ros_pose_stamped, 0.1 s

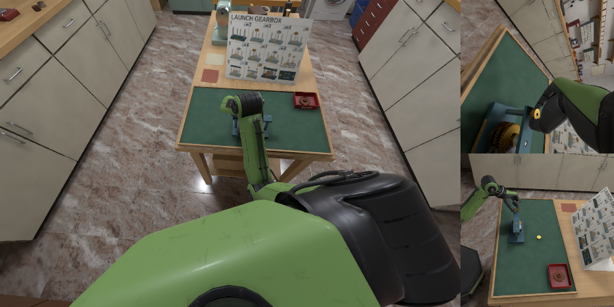R 534 -170 127, 31 -45 -84, 74 67 -9, 11, tips 15 29 124, 15 65 126, 6 44 74, -10 40 66. Base. Camera 110 -18 639, 43 -13 -89, -29 -96 0
pose: {position: {x: 0.5343, y: -0.1697, z: 0.1273}, orientation: {x: 0.377, y: 0.881, z: -0.155, w: 0.241}}
gripper: {position: 0.0109}
thumb: {thumb_x: 0.0149, thumb_y: 0.0287, thumb_z: 0.1244}
index: {index_x: 0.0150, index_y: 0.0653, index_z: 0.1257}
middle: {middle_x: 0.0065, middle_y: 0.0440, middle_z: 0.0742}
ring: {ring_x: -0.0097, ring_y: 0.0403, ring_z: 0.0658}
base: {forward: 0.0000, left: 0.0000, turn_left: 0.000}

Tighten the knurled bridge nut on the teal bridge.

pose: {position: {x: 0.5349, y: -0.1711, z: 0.1279}, orientation: {x: 0.549, y: 0.821, z: -0.088, w: 0.130}}
gripper: {position: 0.0000}
thumb: {thumb_x: 0.0153, thumb_y: 0.0324, thumb_z: 0.1236}
index: {index_x: 0.0155, index_y: 0.0603, index_z: 0.1243}
middle: {middle_x: 0.0064, middle_y: 0.0440, middle_z: 0.0743}
ring: {ring_x: -0.0097, ring_y: 0.0403, ring_z: 0.0659}
base: {forward: 0.0000, left: -0.0001, turn_left: 0.000}
